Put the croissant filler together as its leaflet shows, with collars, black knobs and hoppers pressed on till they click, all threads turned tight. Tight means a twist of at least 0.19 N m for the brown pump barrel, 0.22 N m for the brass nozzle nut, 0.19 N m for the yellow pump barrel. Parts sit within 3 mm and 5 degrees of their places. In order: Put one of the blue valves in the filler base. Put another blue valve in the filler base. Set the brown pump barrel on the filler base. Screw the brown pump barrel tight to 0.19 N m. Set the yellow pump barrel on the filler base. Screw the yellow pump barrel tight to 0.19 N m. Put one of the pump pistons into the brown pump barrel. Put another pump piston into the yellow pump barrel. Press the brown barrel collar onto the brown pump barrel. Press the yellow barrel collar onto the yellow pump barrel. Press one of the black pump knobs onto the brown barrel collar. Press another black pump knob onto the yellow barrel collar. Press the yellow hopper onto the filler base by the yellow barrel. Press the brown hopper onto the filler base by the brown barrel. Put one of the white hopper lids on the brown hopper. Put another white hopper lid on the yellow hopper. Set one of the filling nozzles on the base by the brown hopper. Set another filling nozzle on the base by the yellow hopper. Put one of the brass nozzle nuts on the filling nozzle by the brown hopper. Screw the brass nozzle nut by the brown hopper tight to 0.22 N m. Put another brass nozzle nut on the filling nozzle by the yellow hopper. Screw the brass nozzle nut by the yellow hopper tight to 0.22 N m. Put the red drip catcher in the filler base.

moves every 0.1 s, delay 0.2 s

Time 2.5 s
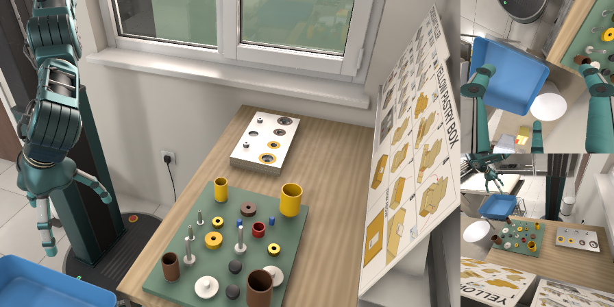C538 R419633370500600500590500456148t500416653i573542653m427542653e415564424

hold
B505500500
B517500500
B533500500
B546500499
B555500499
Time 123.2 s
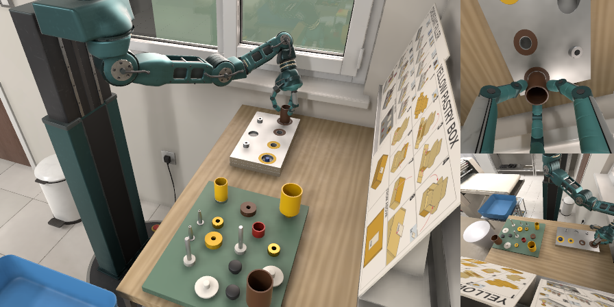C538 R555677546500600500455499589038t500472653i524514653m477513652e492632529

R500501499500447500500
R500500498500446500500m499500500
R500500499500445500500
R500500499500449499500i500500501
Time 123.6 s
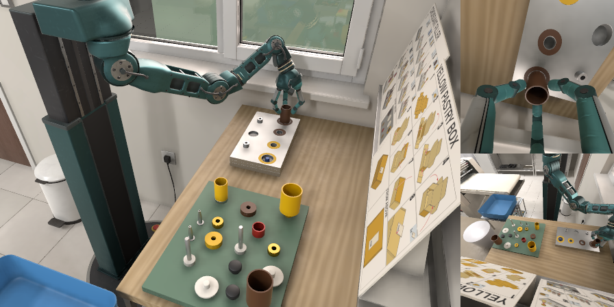C538 R555678546499600500411499545044t500469652i526515652m474515652e487646524

R500499499501468499500m499501501
R500500499501487500500i500500501
hold
hold
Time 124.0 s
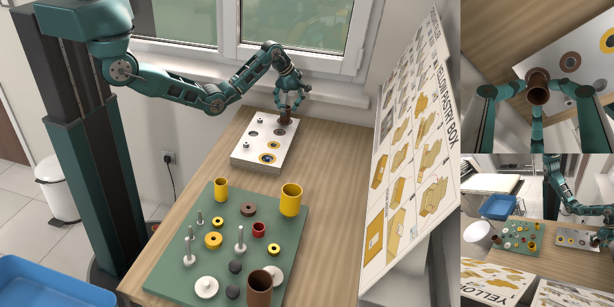C538 R555677546500600500402500479045t500469652i527515653m473515652e486652518

hold
hold
hold
R499500499
hold
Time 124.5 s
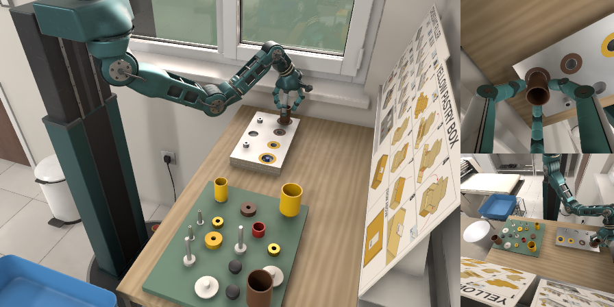C538 R555678546500600500402500478046t500469652i527515653m473516653e486652517

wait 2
Rt500505500i495497500m505497500
R501500500500501500500
Rt500505500i495497500m505497500
R500500500500504500500t500505500m505497500
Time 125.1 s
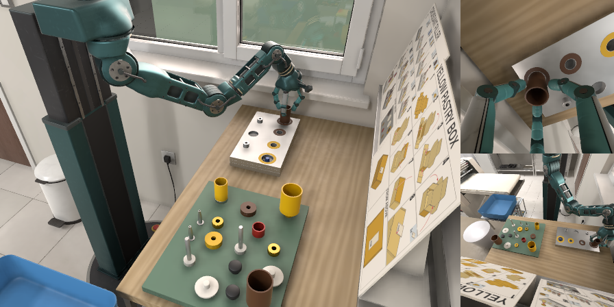C538 R555678545500600500402500478044t500470652i526515653m474515653e486653517

R500500500500522500500t500503499i495497498m504497498
R500501500499542500500t500509496i487492494m512493494
R500501500499552500500t500512495i483490492m516491492
R500500500499554500500t500513495i483490492
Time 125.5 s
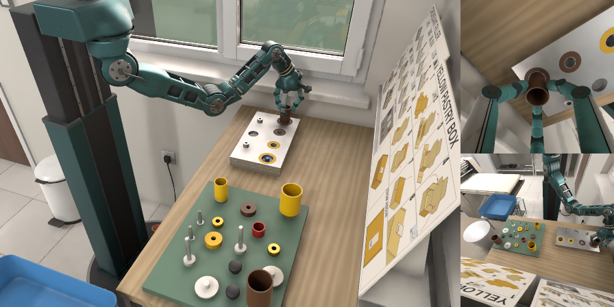C538 R555678545500600501400500491036t500474653i523513653m477513653e486652518

R500500500500554500500t500514494i482489491m517490492
R500500500500553500500t500515494i480488490m519489491
R500499500500544500500t500516493i479488489m520489490
R500499500499534500500
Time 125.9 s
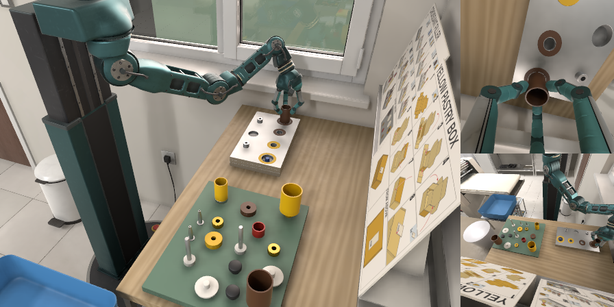C538 R555678545499600500422499562034t500474652i522513652m478512652e488643525

R500499500500529500500t500513495i482490491m517490492
R500499500500525500500t500511496i485491493m513492494
R500499499500516500500
Ri485491493
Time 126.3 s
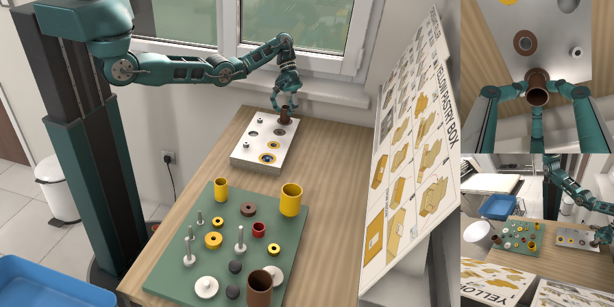C538 R555678545500600500470500595034t500474652i522513652m479512652e494623529

Ri485491493
hold
hold
Rt500511496i486491493
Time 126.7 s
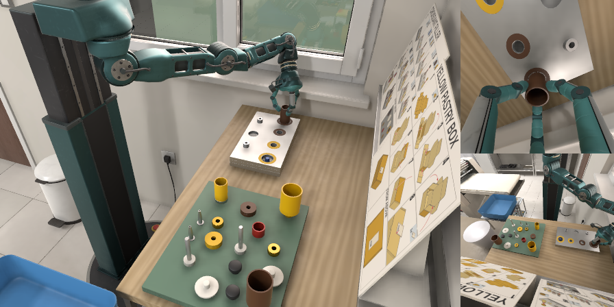C538 R555678545500600500479500598034t500474652i522513653m478512652e494620530

Rt500505498i493496497m506496497
R500499500500497500500t500499500i500500501m500500501
R500500500500488500500i501500500m499500500
R499500500500478500500t500498500i501501500m499501500
R499500499500473500500t500498500i501501499m498501499
R499500500500468500500t500497500i502501500m497501500
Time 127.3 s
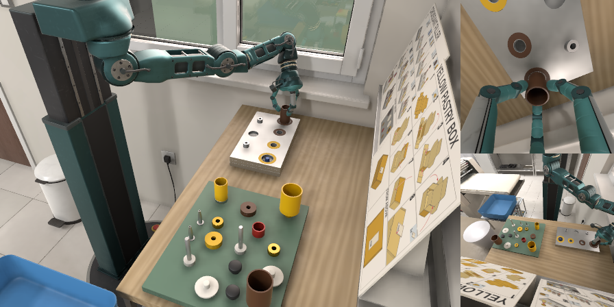C538 R555678545500600500468500595038t500473652i524514653m477513653e492629529

R500500500500459500500t500497500i503502500m497502500
R500501500500450500500t500498500
R500500499500447500500
R500500499501446500500
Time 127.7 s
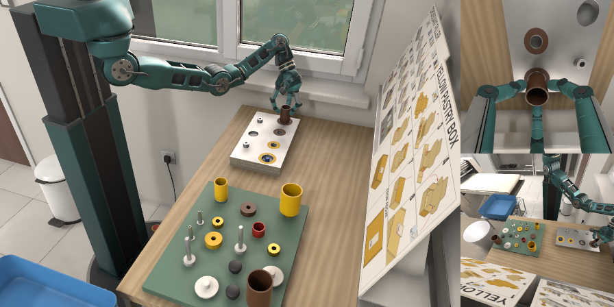C538 R555678546499600500425500566044t500469652i526515653m474515653e488644525

R500500499501445500500
R500500499500452499500
R500499499500472499500
R500499500500490500500
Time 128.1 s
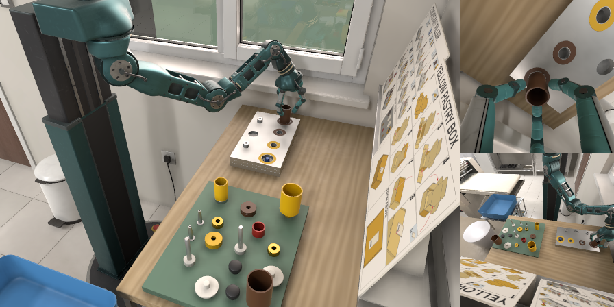C538 R555678545499600500400499504046t500469652i527516653m473515653e486651520

hold
hold
Rt500504500i495497500m504498500
R500500499501501500500t500505500m505497500
